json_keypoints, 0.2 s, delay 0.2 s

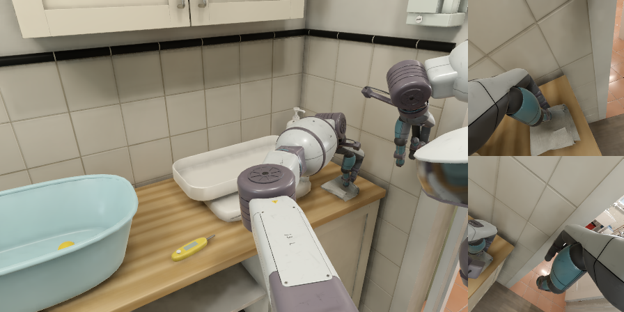R 545 -451 215, 0 0 -100, 8 -100 0, 24, tips 21 28 154, 22 89 155, 9 54 93. L 740 -468 33, -4 4 -100, -16 99 4, 0, tips 21 -50 153, 25 -69 156, 9 -56 79. Camera 82 358 625, 78 -44 -44, -50 -86 -3
{"right": {"points": [545.5, -451.0, 334.7, 543.5, -429.3, 214.7, 547.0, -473.0, 214.7], "thumb": [21.5, 27.5, 153.8], "index": [22.0, 89.1, 155.1], "middle": [8.8, 54.4, 93.3]}, "left": {"points": [744.6, -472.2, 153.3, 738.3, -457.9, 33.9, 741.5, -477.6, 33.1], "thumb": [20.8, -50.3, 153.5], "index": [24.6, -69.2, 155.5], "middle": [8.9, -55.7, 78.7]}}

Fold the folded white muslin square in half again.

{"right": {"points": [545.4, -450.7, 334.8, 543.4, -428.8, 214.8, 547.0, -472.9, 214.8], "thumb": [21.8, 27.3, 153.4], "index": [21.6, 89.3, 155.0], "middle": [8.8, 54.4, 93.4]}, "left": {"points": [743.8, -475.5, 152.1, 737.6, -460.6, 32.8, 741.0, -480.3, 31.8], "thumb": [24.1, -75.3, 143.2], "index": [29.2, -43.5, 144.7], "middle": [8.9, -55.3, 78.9]}}
